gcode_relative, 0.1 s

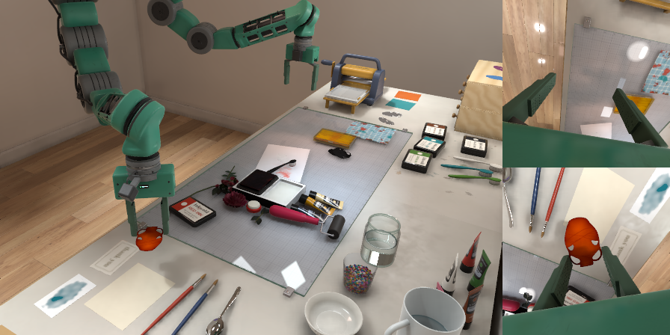R 487 -522 84, 8 -10 -99, -78 -62 0, 52. L 386 380 133, 1 -1 -100, 100 -8 1, 104. Base. Camera 1011 -999 624, -45 75 -49, 85 52 2

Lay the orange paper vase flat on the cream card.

T1 G91 G1 X0.0 Y0.0 Z0.0 A0.0 B0.0 C0.0 S51.6
M100 (base) 0.0 -4.0 0.0
